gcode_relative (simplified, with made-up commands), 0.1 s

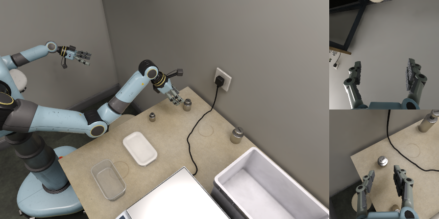R 683 -377 959, 50 -28 -82, -47 -88 1, 51. L 526 302 809, 73 -49 -48, 40 87 -29, 104. Camera 170 -936 1803, 38 50 -78, 80 -61 1

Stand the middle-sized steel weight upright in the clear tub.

T1 G91 G1 X7.0 Y-2.5 Z-4.2
